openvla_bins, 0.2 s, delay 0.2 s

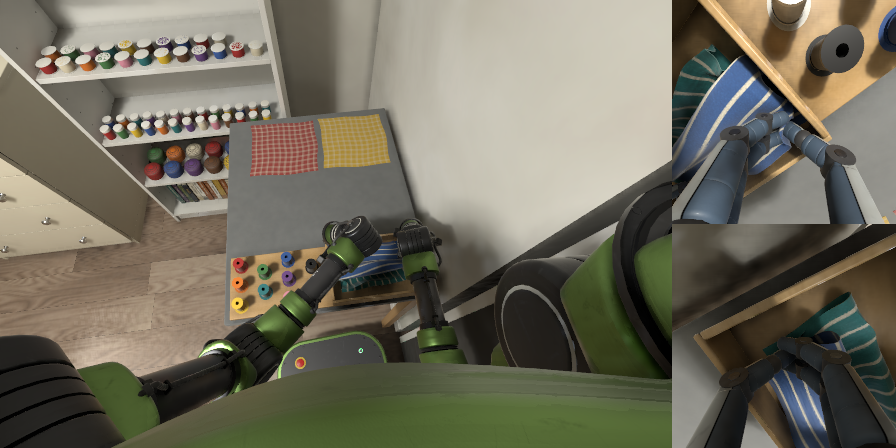R 214 81 937, 6 43 90, -21 89 -41, 0, tips 0 4 141, 12 2 144, -12 0 143. L 4 87 911, 0 44 90, -77 -57 28, 0, tips 0 6 145, 12 -3 147, -12 -4 147. Base. Camera 907, 0 -44 -90

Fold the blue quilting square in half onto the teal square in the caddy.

128 128 128 128 128 128 0 128 128 128 128 128 128 128 128 128 130 131 129 128 128 128 1 128 129 128 128 127 128 128 128 128 128 128 128
